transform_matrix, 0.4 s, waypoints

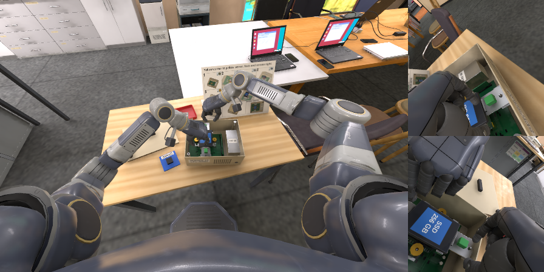R 532 -47 152, 0 1 -100, 5 100 1, 15, tips 15 26 124, 16 68 125, 7 43 66, -10 41 59, -22 41 53. L 403 11 141, 0 0 -100, -2 100 0, 22, tips 15 -22 124, 15 -73 125, 7 -44 66, -10 -42 58, -22 -40 53. Base. Head -2 57. Camera 104 -2 672, 54 -2 -84, -3 -100 0
right matrix: -0.999 0.045 -0.002 0.532 0.045 0.999 0.006 -0.047 0.002 0.006 -1.000 0.152; gripper: 0.015; thumb: 0.015 0.026 0.124; index: 0.016 0.068 0.125; middle: 0.007 0.043 0.066; ring: -0.010 0.041 0.059; little: -0.022 0.041 0.053
left matrix: -1.000 -0.021 -0.001 0.403 -0.021 1.000 0.001 0.011 0.001 0.001 -1.000 0.141; gripper: 0.022; thumb: 0.015 -0.022 0.124; index: 0.015 -0.073 0.125; middle: 0.007 -0.044 0.066; ring: -0.010 -0.042 0.058; little: -0.022 -0.040 0.053
base: 0.000 0.000 0.000
head: -0.031 0.999

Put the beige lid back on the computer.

right matrix: -0.981 0.193 -0.008 0.545 0.193 0.981 0.009 -0.162 0.009 0.008 -1.000 0.201; gripper: 0.019; thumb: 0.015 0.023 0.124; index: 0.015 0.070 0.126; middle: 0.006 0.044 0.074; ring: -0.010 0.041 0.064; little: -0.022 0.040 0.057
left matrix: -0.985 -0.171 -0.002 0.461 -0.171 0.985 0.002 0.134 0.002 0.002 -1.000 0.127; gripper: 0.057; thumb: 0.015 0.002 0.124; index: 0.015 -0.096 0.125; middle: 0.007 -0.043 0.075; ring: -0.010 -0.041 0.065; little: -0.022 -0.039 0.059
head: -0.032 0.999
